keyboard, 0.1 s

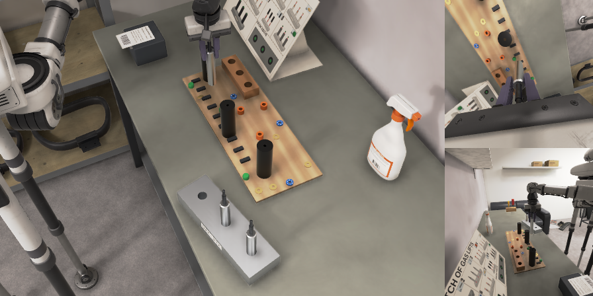R -75 953 1094, 0 100 1, -97 0 -23, 23. Base. Camera 1209, -3 78 63, 100 4 0

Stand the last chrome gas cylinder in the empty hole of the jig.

> a5 r1 s24 x23
